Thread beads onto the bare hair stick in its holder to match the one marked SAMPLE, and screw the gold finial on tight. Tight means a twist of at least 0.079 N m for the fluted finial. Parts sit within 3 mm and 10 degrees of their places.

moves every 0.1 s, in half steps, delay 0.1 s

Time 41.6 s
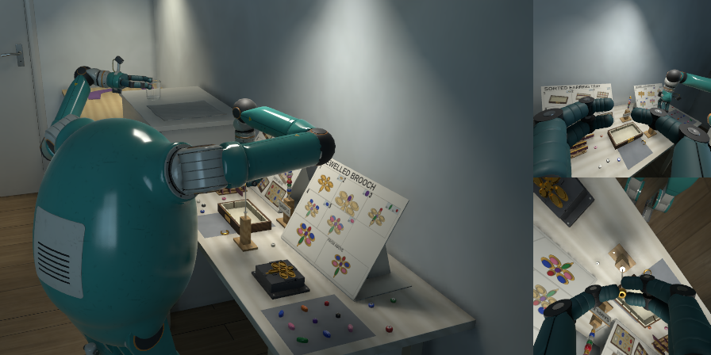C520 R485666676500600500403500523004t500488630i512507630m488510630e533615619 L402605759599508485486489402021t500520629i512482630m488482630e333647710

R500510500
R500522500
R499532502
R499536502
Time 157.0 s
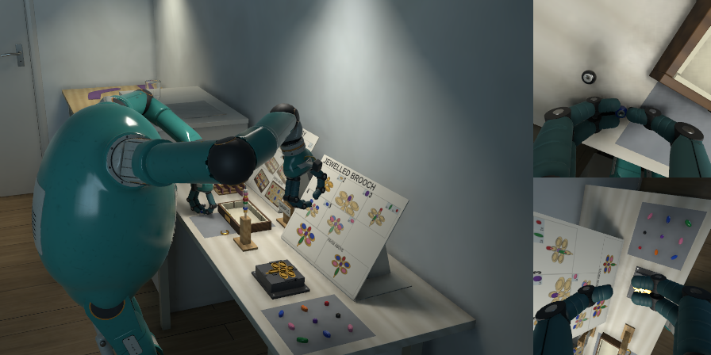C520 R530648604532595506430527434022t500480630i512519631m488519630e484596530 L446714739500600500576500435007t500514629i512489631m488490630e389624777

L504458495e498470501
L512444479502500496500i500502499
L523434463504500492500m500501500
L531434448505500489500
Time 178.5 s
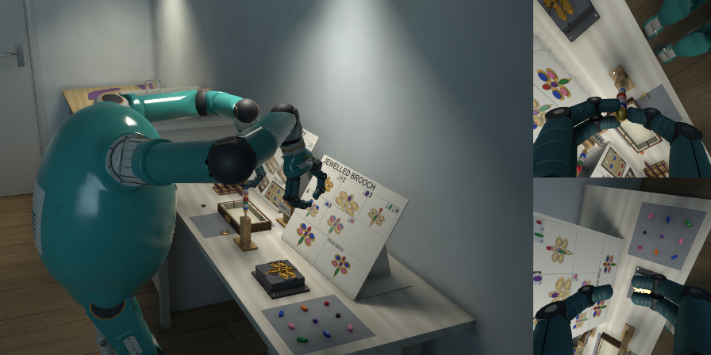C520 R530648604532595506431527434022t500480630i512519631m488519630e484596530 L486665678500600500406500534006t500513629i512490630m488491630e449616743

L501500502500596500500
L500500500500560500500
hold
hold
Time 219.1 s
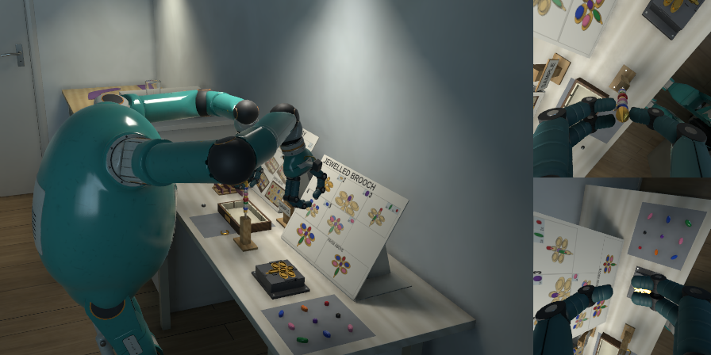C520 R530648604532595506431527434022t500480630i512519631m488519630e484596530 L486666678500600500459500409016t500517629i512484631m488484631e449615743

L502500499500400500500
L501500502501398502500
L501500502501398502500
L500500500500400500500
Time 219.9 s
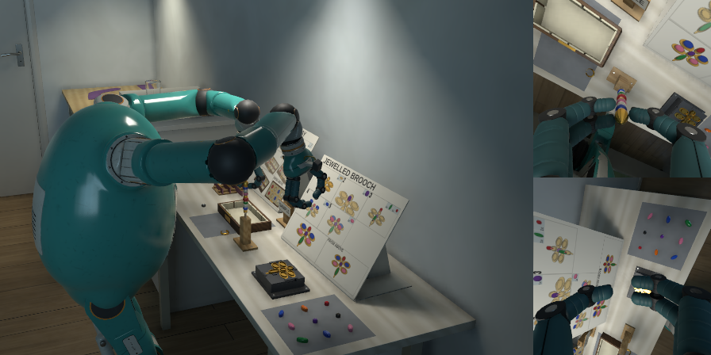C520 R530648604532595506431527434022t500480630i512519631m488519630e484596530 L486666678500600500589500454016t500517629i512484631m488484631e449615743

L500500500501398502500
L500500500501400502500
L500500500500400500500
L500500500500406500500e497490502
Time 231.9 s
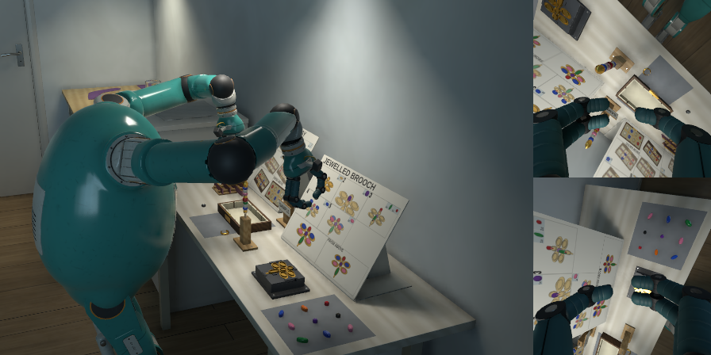C520 R530648604532595506431527434022t500480630i512519631m488519630e484596530 L477649695525597500413523544031t500524630i512477630m488477630e428607763

L467496564497466492500
L467498566497464500500
L468498565497464502500
L468498565496464501500
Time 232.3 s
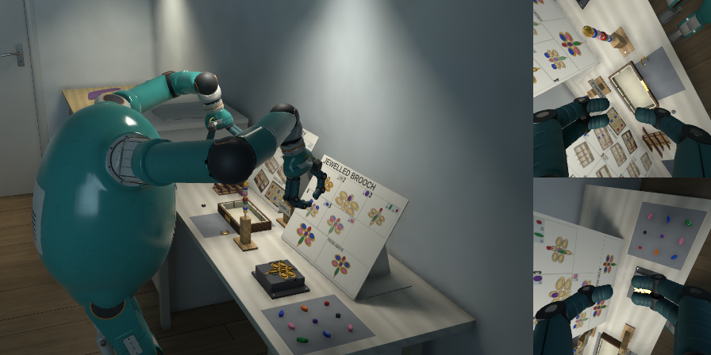C520 R530648604532595506431528434022t500480630i512519631m488519630e484596530 L471648708530595504407529522031t500524630i512477630m488477630e416606769

L467498566496464501500
L467498566496464501500
L467498566497464500500e425480513
L465498568497464500500e421476508
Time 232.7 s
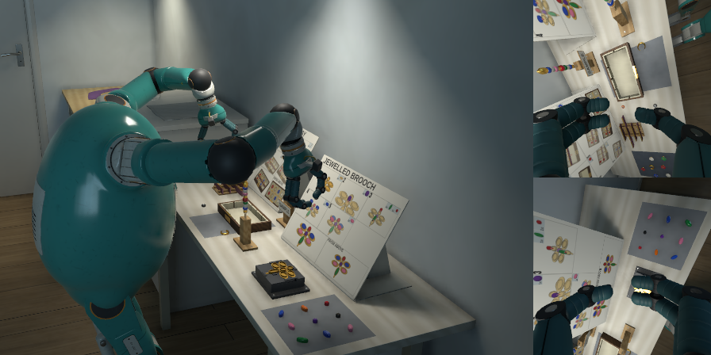C520 R530648604532595506431528434022t500480630i512519631m488519630e484596530 L463648724528596509405529492031t500524630i512477630m488477630e396603775

L464496573497464500500e418478503
L462496577499464498500e418478496
L461498578500466500500e415474493
L464498576500470500500
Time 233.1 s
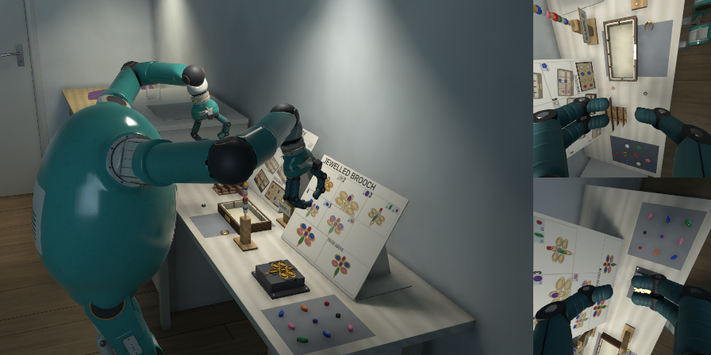C520 R530648604532595506431528434022t500480630i512519631m488519630e484595530 L455647741526596515411529466031t500524630i512477630m488477630e377598775

L470498561501480502500
L479496543503488500500
L488500521
L496500508500498500500
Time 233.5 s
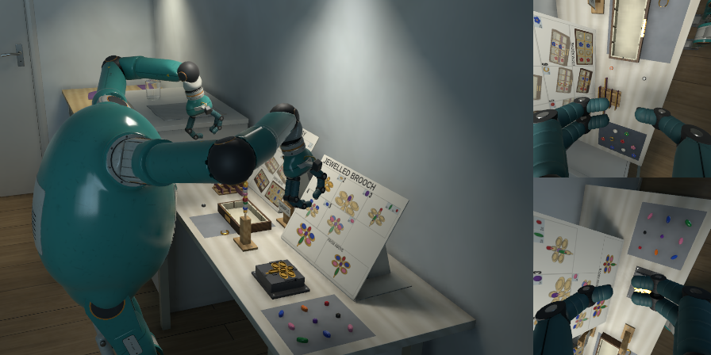C520 R530648604532595506431527434022t500480630i512519631m488519630e484596530 L450647752523596518416529454031t500524630i512477630m488477630e368594773

hold
L502500499
hold
hold
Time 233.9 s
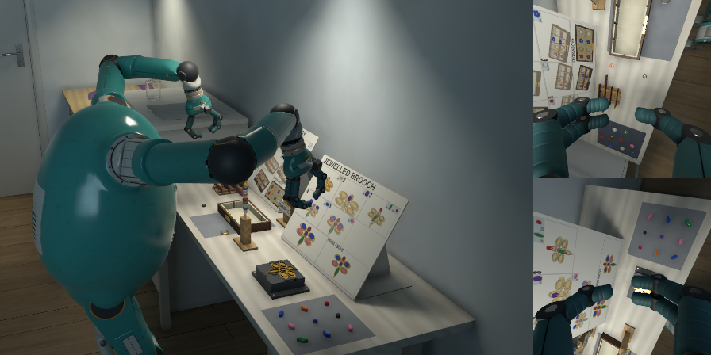C520 R530648604532595506430527434022t500480630i512519631m488519630e484596530 L449647753523596519416529453031t500524630i512477630m488477630e367594772

hold
hold
hold
hold
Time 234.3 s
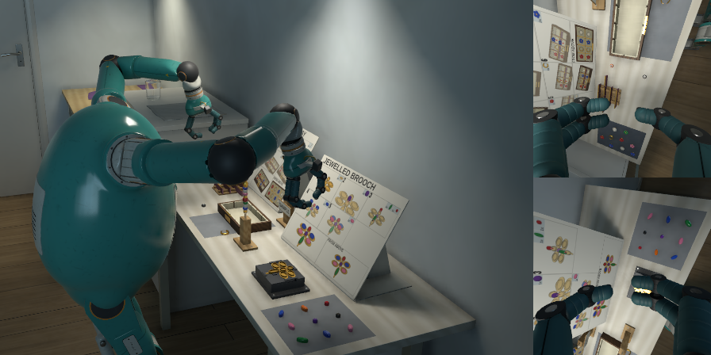C520 R530648604532595506431527434022t500480630i512519631m488519630e484596530 L449647753523596519416529454031t500524630i512477630m488477630e367594772

hold
hold
hold
hold
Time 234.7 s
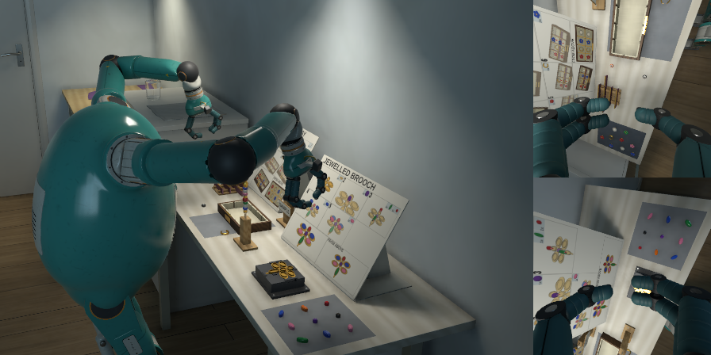C520 R530648604532595506431527434022t500480630i512519631m488519630e484596530 L449647753523596519416529454031t500524630i512477630m488477630e367594772

done
